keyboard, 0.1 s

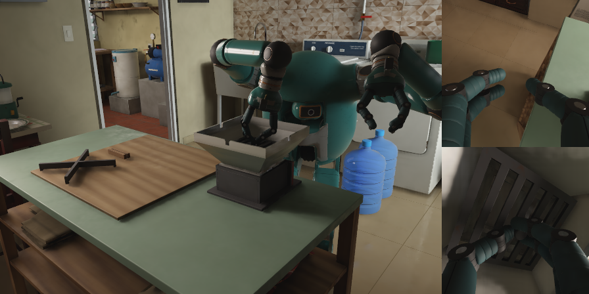R 86 331 996, -25 97 3, -96 -25 14, 0, tips 0 -9 144, 12 3 144, -12 12 146. L 365 248 830, -22 69 -68, -94 3 34, 25, tips 0 22 145, 12 -20 146, -12 -21 147. Base. Camera 489, -1 33 94, 100 3 0

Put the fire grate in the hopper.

R> f4 L> x1
